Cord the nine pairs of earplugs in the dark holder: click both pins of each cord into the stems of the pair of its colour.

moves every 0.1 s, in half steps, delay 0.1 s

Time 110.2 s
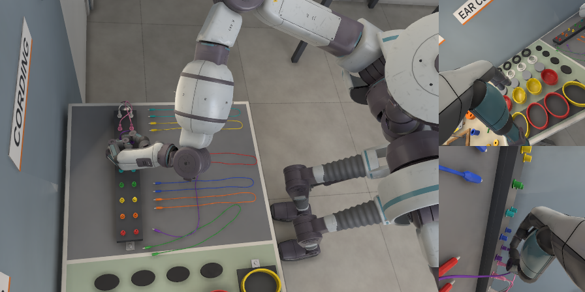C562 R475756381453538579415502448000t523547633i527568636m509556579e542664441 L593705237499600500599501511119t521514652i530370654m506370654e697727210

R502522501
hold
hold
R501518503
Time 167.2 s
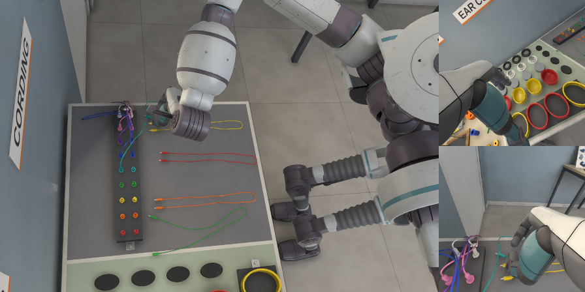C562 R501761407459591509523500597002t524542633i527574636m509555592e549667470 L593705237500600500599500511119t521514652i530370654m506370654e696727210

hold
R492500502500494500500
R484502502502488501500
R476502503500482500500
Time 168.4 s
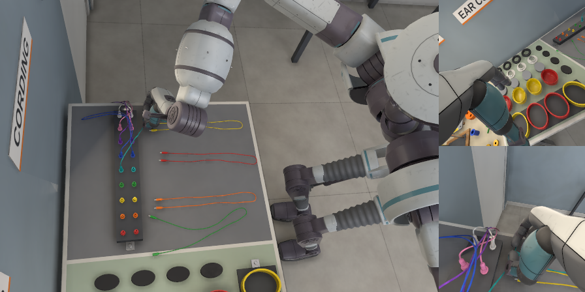C562 R491767408458591500499500600002t524542633i527574636m509555592e550669473 L592705237500600500599500511119t521514652i530370654m506370654e696727210

R500508500i501495500
Rt500504500i501494500
Rt500498499i501494499
Ri500494499
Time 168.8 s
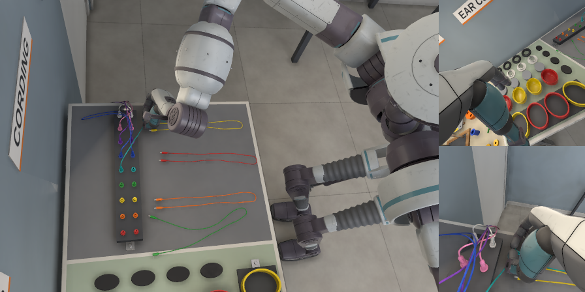C562 R491768407458591499499500600000t525545633i528568636m509555592e549669473 L593705237500600500599500511119t521514652i530370654m506370654e696727210

Ri501494499
hold
Rt500502500i500499499
Rt500505500i500497498m500500498
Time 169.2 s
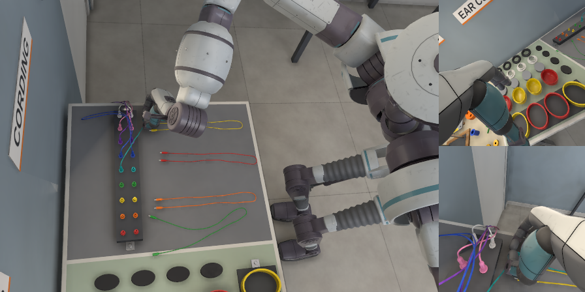C562 R491768408458591499499500600000t525543632i528564636m509555592e549670473 L593705237500600500599500511119t521514652i530370654m506370654e696727210

Rt500507499i500495497m500499496
Ri501495497
Rt500504499i501497498m500500496
Rm500500496
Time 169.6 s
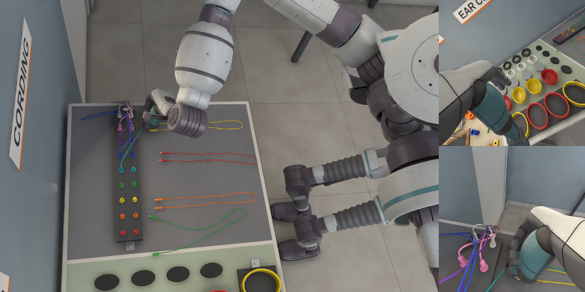C562 R491768407458591499499500600000t525545632i528564635m509554588e549669473 L593705237500600500599500511119t521514652i530370654m506370654e696727210

Rm500500496
Rm500500497
hold
hold
R501492503e503488499
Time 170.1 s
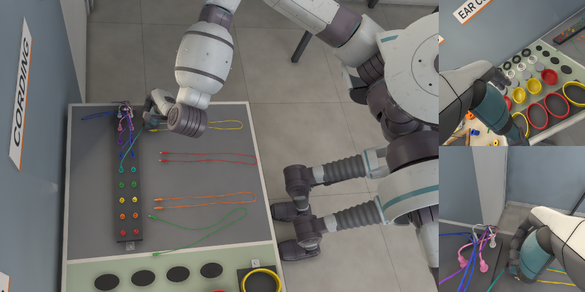C562 R491768408458591499499500600000t525545632i528564635m509554584e549669473 L593705237500600500599500511119t521514652i530370654m506370654e696727210

R503480502m500500501
R506468502
R509466501
R506476499t500504499i500496498
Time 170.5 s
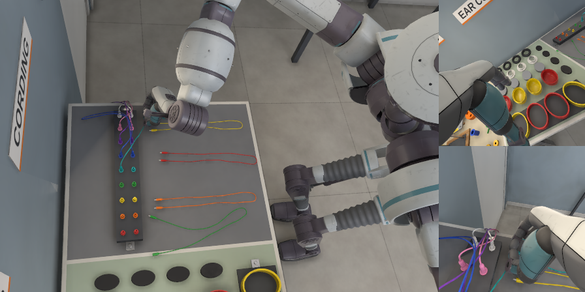C562 R492764408458591499499500600000t524546632i529563635m509554585e551666474 L592705237500600500599500511119t521514652i530370654m506370654e696727210

R503490499m500500499
Rt501505498i501495497
Rt501506498m500501498
Ri501494497m500501497
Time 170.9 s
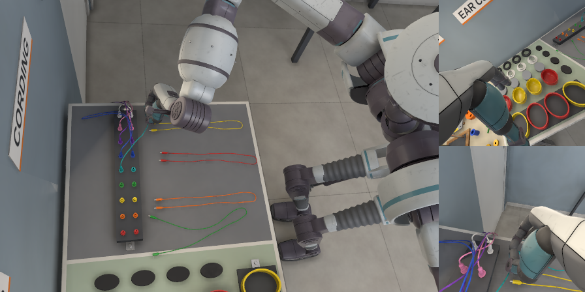C562 R493761408458591499499500600000t523546633i528563635m509554584e551665474 L592705237500600500599500511119t521514652i530370654m506370654e697727210

Rt502507498i501494497
Rt502506498m500500497
Rt502504499i501496498m500500497
Rm500500498
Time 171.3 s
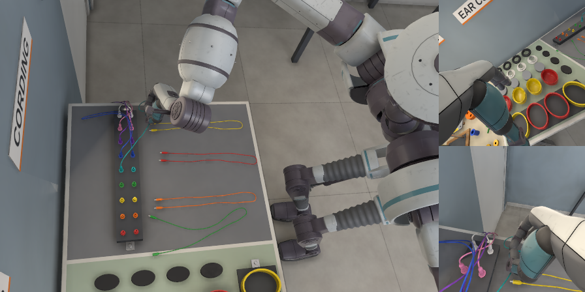C562 R493761408458591499499500600000t523547633i529562635m509555581e551665474 L593705237500600500599500511119t521514652i530370654m506370654e697727210

hold
R502500501m500500501
R508502503
R517506504
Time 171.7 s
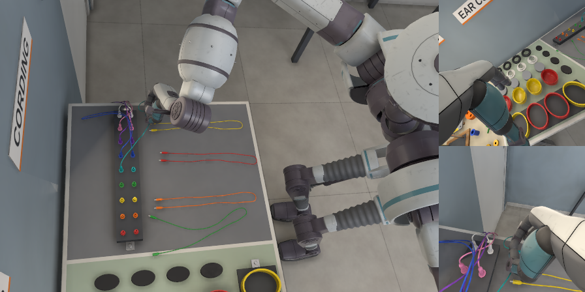C562 R493761408458591499499500600000t523547633i529562635m509555580e551665475 L592705237500600500599500511119t521514652i530370654m506370654e697727210

R524508507
R526512508
R520516506
R514522504
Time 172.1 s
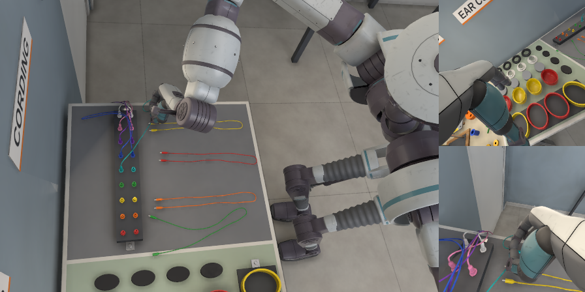C562 R498763409458591499499500600000t523547633i529562635m509555580e552666476 L593705237500600500599500511119t521514652i530370654m506370654e697727210

R508520503
R502516501i500497498m500500501
Rt501501499i500502499m500499505
Rt501497500i499509500m500500507
